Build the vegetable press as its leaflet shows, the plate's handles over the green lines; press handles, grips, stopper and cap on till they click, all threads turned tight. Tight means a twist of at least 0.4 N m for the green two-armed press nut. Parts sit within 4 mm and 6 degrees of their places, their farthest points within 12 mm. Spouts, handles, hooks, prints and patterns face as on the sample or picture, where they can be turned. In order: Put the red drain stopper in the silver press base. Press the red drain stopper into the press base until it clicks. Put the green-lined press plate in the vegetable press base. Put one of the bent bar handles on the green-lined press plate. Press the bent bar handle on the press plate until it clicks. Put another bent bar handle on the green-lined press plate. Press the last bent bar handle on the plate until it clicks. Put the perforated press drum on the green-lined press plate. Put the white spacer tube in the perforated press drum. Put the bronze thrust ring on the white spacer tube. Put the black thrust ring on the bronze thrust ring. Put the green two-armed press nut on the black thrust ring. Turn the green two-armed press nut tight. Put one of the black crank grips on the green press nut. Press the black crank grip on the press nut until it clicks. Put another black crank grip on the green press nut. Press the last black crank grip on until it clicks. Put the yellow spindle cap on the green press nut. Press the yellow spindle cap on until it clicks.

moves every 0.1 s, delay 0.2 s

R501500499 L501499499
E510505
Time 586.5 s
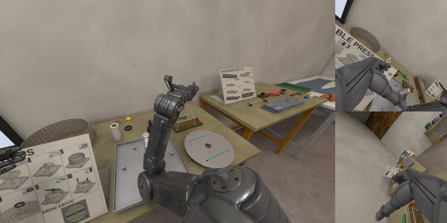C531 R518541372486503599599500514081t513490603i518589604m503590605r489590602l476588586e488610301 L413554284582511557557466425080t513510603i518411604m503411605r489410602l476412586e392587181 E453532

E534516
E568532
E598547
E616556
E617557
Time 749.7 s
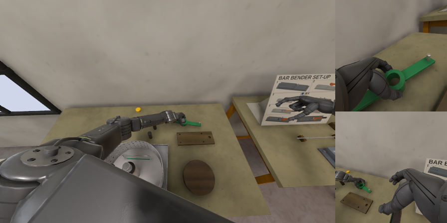C551 R623591323436577498496500600063t513502604i520577606m505577605r492534556l482533550e626561232 L528675364542590488474500403047t512493605i520433605m505432605r492466552l483467547e448604307 E521552

L499442499i499519496r500500498l500500498e477482512
L498430498e475477515
L497416498e477474517
L497413499r500499499l500499499e480472517
L498414500e484470517
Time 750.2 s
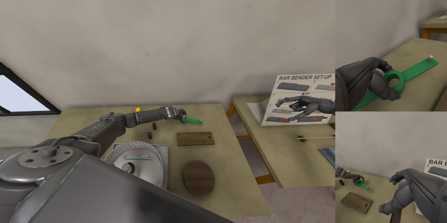C552 R623591323436577497496500600063t513502604i520577606m505577605r492534556l482533550e626561230 L528665363541590489474500403047t508493605i520433606m505432606r492466549l482467544e440599308 E521552

L498417499e489469517
L498419498e492469517
L498419498r499499499l500499499e496468517
L498421498e498468516
L499420498e500467515
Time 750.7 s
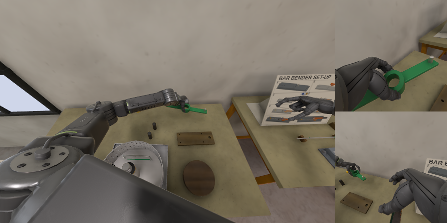C552 R623591323436577497496500600063t513502604i520577606m505577605r492534556l482533550e626561231 L528631363542590489474500403047t508493605i521433606m505432606r492466548l482466543e433588314 E521552

L499422498e503469514
L499430498t509461490i497519496r500499499e504470513
L498443499e504476510
L498462499e504483507
Le503491504
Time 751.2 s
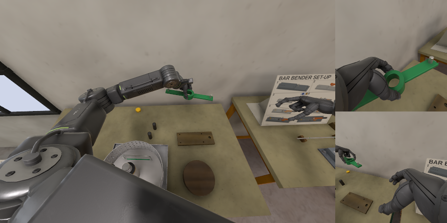C551 R623591323436577498496500600063t513502604i520577606m505577605r492534556l482533550e626561231 L528602363542590489474500403047t508493605i520433606m505432606r491465547l482465542e432576320 E521552

L498490498
hold
hold
hold
Lt506461489 B496499503
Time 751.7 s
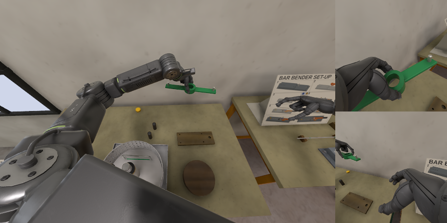C552 R623591323436577498496500600063t513502604i520577606m505577605r492534556l482533550e626561231 L528594363542590488474500404047t509493605i519433606m505432606r491464547l482465542e433572321 E521552

B487498510
B476496519
B465494528
B455492535
B447491541
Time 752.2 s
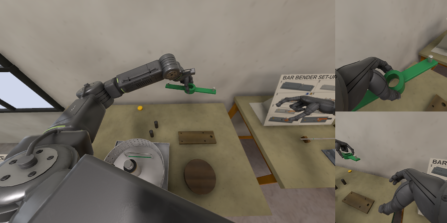C552 R623592322436577497496501600063t513502604i520577606m505577605r492534556l482533550e625560228 L528594362542590488474499403047t508492605i519433606m505432606r491464547l482465542e430572317 E521552

B442489546
B438488550
B436487552
B436487551
B439488549
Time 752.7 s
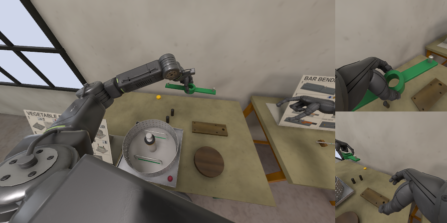C552 R623591322436577498496500600063t513502604i520577606m505577605r492534556l482533550e626561230 L528594363542590488474500404047t508492605i519433606m505432606r491464547l482465542e433572321 E521552

B443489545
B449491541
B458493534
B468494526
B478496517
